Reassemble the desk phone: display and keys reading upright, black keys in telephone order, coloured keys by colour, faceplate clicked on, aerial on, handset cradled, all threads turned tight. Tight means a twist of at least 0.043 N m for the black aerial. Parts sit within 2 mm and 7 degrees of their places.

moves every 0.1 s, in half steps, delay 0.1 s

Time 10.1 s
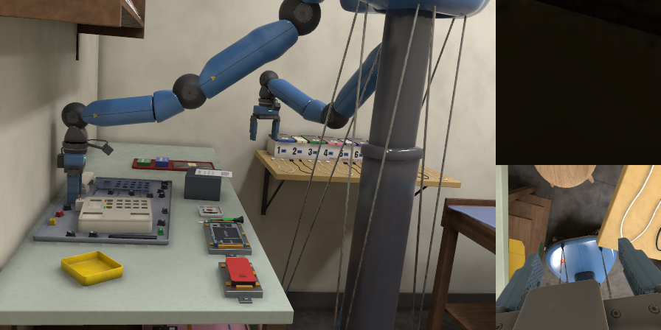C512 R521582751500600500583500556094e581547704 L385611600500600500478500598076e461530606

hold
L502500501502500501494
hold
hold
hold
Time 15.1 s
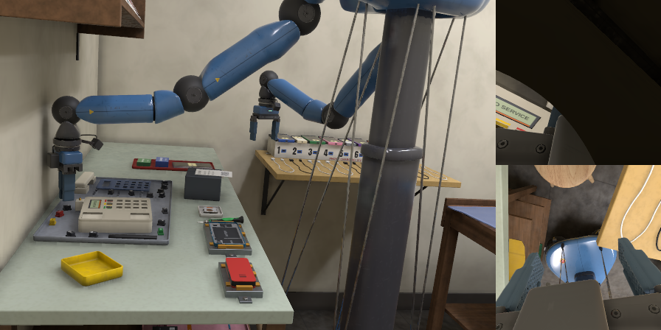C512 R521582751500600500583500556094e581547704 L388605575500600500439500579016e464530594

hold
L500508500500498500500
L500516500500496500500
L500516500
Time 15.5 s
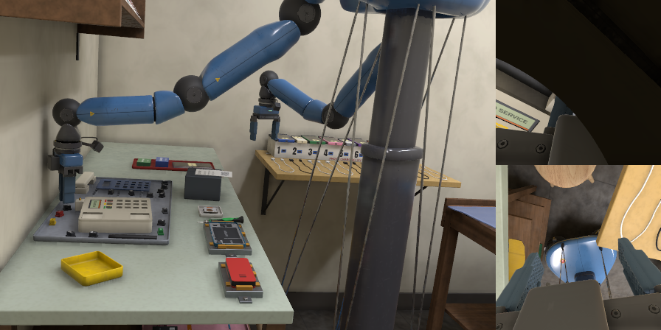C512 R521582751500600500583500556094e581547704 L388607576500600500438500579016e463530594

L500514500502498501493
L500510500
L500502500500500500500
hold
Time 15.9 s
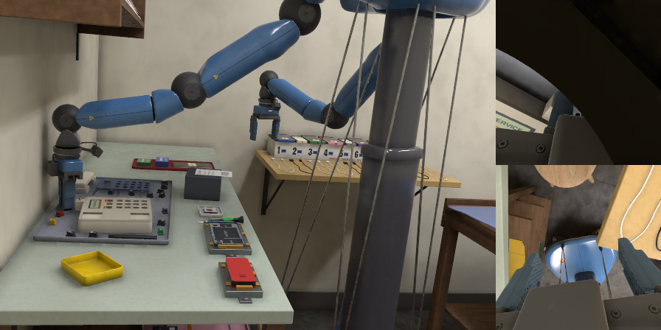C512 R521582751500600500583500556094e581547704 L388610576500600500437500578016e462528594

L500496500
L500486500
L500474500500500500497
L500462500500500500506
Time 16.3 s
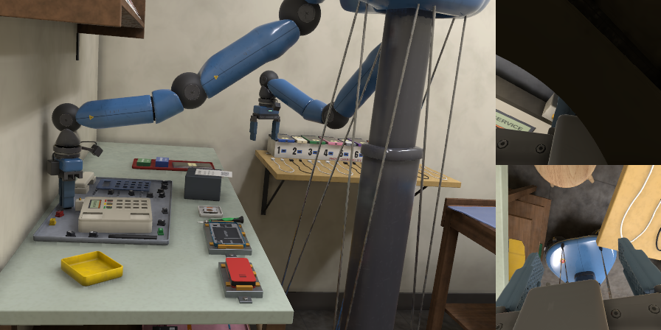C512 R521582751500600500583500556094e581547704 L387609576500600500437500578011e462528594

L504456499501504498500
L513462500501518498500
L525472501500536500500
L543486504500560500500
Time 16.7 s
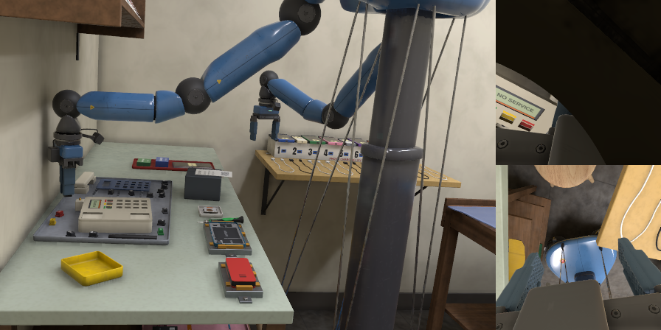C512 R521582751500600500583500556094e581547704 L388600575500600500442500582010e465532594

L557496504500580500500
L563500504500590500500
L565500504501594498500
L565500504501594498500
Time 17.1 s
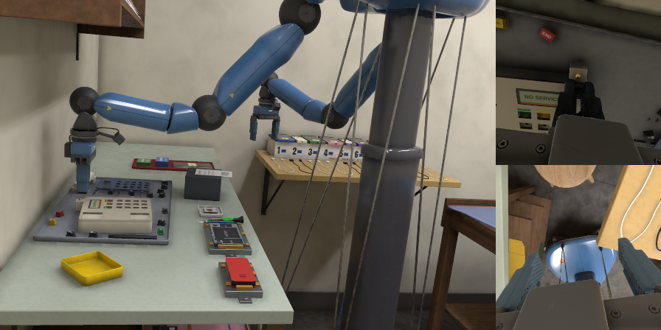C512 R521582751500600500583500556094e581547704 L400598576499600500495500600010e477544597

L563502506500594500500
L563502506500594500500
L563500504498592499500
L560500503498588499500
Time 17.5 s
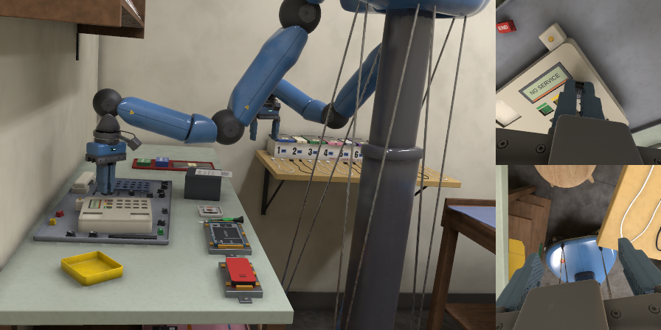C512 R521582751500600500583500556094e581547704 L412598577499600500556500583010e490552599

L555502504501582498500
L541502503501562498500
L525504501500538500500
L511504499500518500500
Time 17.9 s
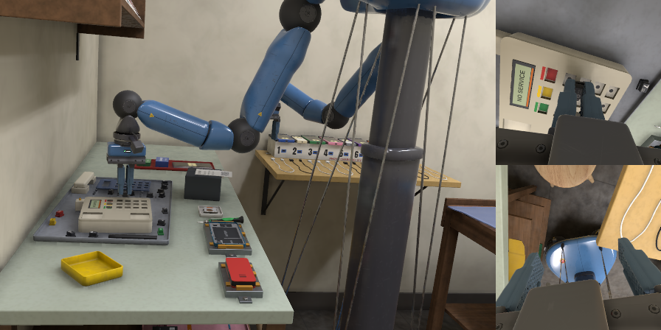C512 R521582751500600500583500556094e581547704 L426598578500600500596500529010e500557601

hold
L500500500
hold
hold
L502506501
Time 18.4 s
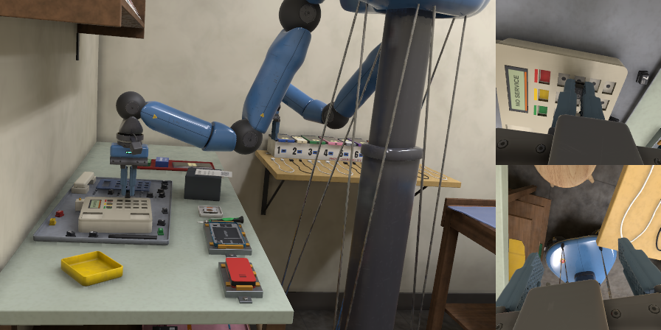C512 R521582751500600500583500556094e581547704 L427599578500600500598500521010e502557601

L502514501
L500514500
L498508499
L500508500
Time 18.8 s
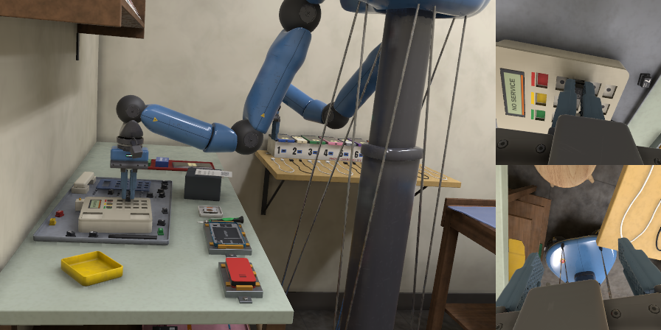C512 R521582751500600500583500556094e581547704 L427601578500600500598500521010e502557602

L500508500
hold
L500502500
hold
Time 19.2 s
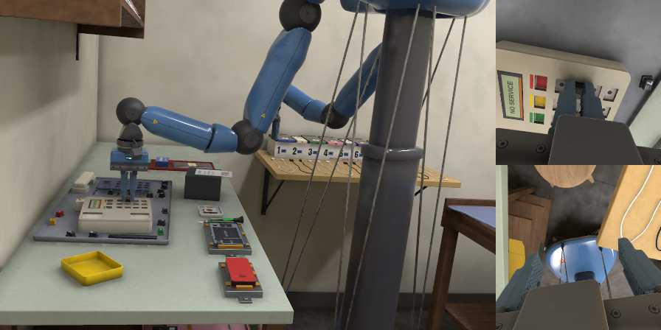C512 R521582751500600500583500556094e581547704 L427603578500600500598500521010e502558602

hold
L500498500500500500510
L500498500500500500505
hold
L500500500
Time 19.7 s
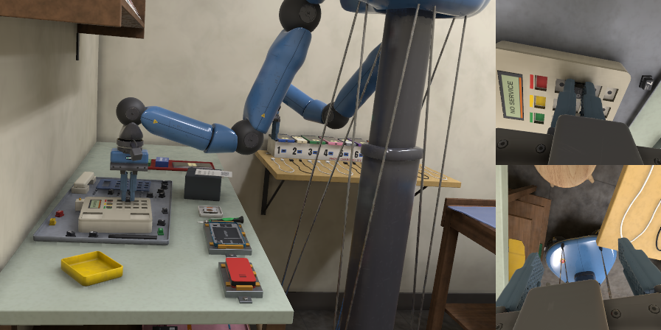C512 R521582751500600500583500556094e581547704 L427603578500600500598500521011e502558602

hold
hold
L500498500
L502486499500496500500
L505474497500488500500
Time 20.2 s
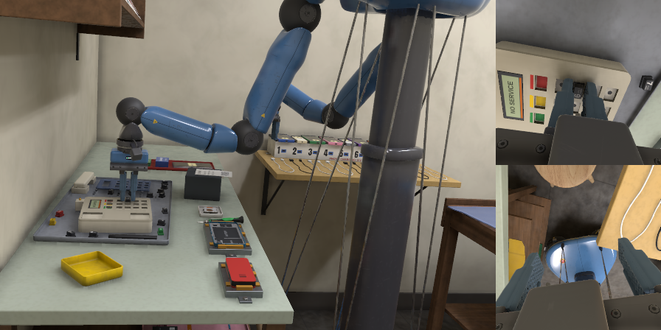C512 R521582751500600500583500556094e581547704 L427602578500600500598500522015e502558602

L508474494500474500500
L513482491500458500500
L520490489501442498500
L523494486500428500503
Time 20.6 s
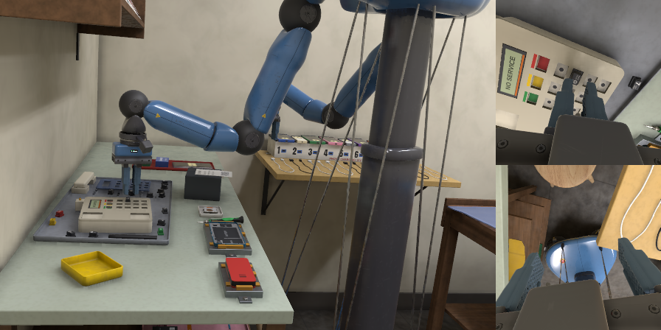C512 R521582751500600500583500556094e581547704 L429597577500600500589500546015e503558601

L526498483500414500500
L530500482501406498504
L531498480500402500500
L531500480500400500500
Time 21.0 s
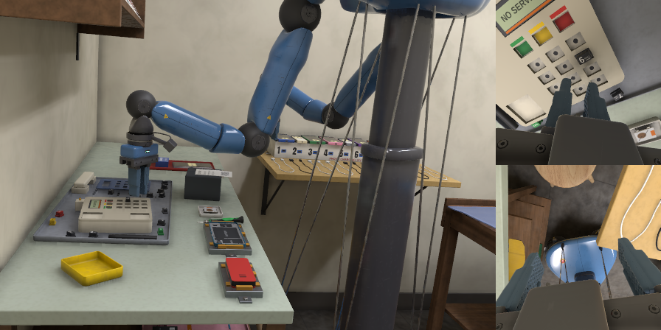C512 R521582751500600500583500556094e581547704 L435597573500600500540500591019e507559601

L533500480500400500500
L531500480500400500500
L531500480501400498500
L531500480501400498504
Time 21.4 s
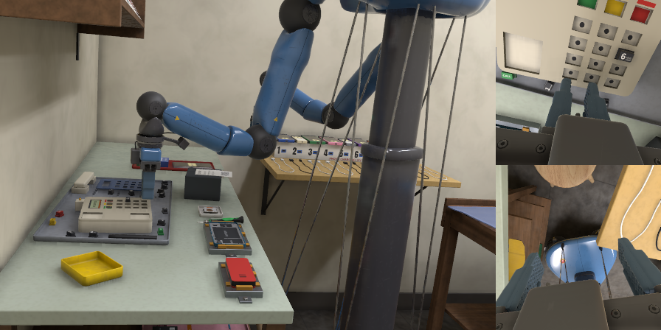C512 R521582751500600500583500556094e581547704 L442597569499600500474500596019e511560601

L531500480500400500500
L531500480500402500505
L528502483500410500500
L525506486498422499500
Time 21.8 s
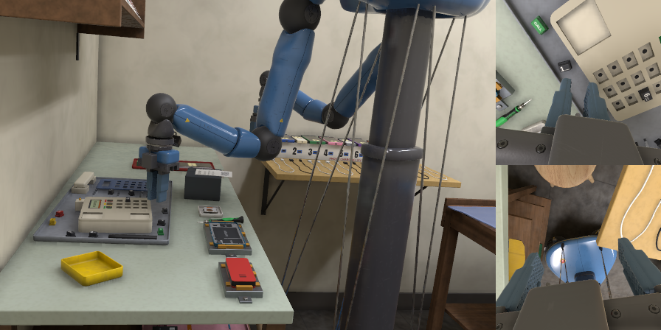C512 R521582751500600500583500556094e581547704 L449597564500600500410499543023e515561602

L518520489499442498500
L511532491500462500500
L506538495500480500500
L502536499
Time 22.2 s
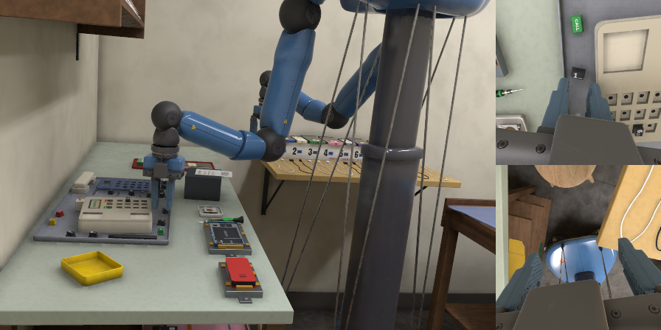C512 R521582751500600500583500556094e581547704 L453602561500600500400500505024e518562603

L502522501
hold
hold
hold
L499506502500504500500
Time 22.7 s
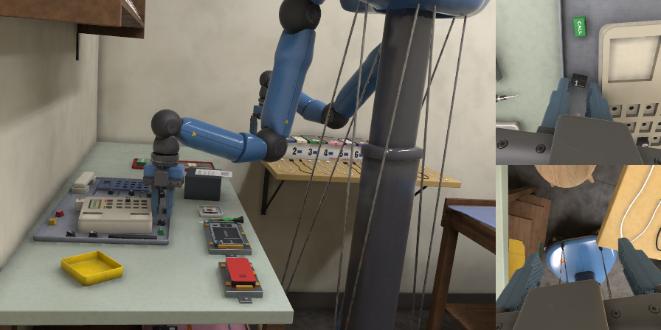C512 R521582751500600500583500556094e581547704 L453606561500600500400500504024e519562603

L501512504500506500500
L501514504500504500500
L499514502
L500508500
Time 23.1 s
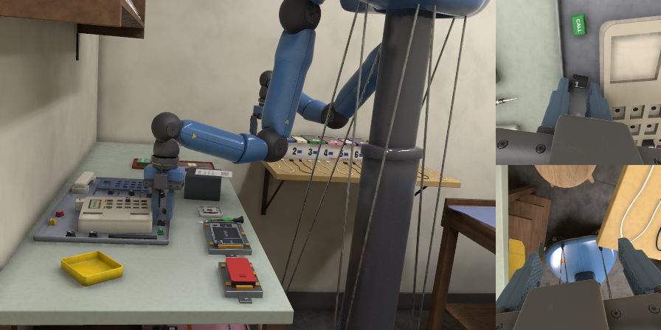C512 R521582751500600500583500556094e581547704 L453608562500600500400500507024e520562604

hold
hold
L500500500500502500489
hold
hold
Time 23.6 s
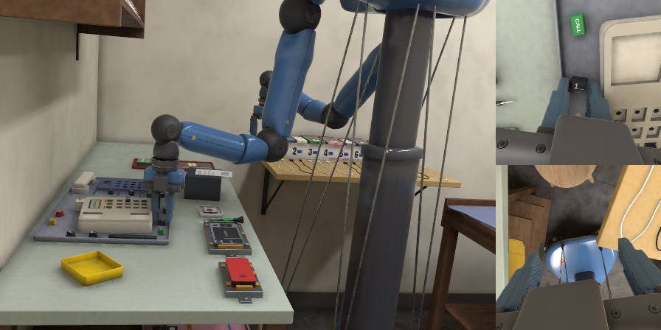C512 R521582751500600500583500556094e581547704 L453610562500600500400500508024e520562604

hold
hold
hold
L501500498500498500496
hold
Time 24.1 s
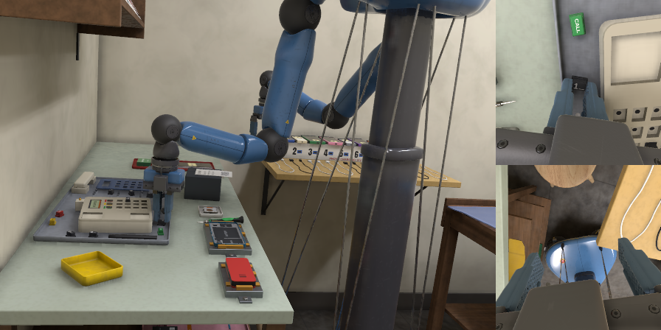C512 R521582751500600500583500556094e581547704 L453610562500600500400500508017e520562604

hold
hold
L500484500
L498464499500504500500
L489448501500514500500
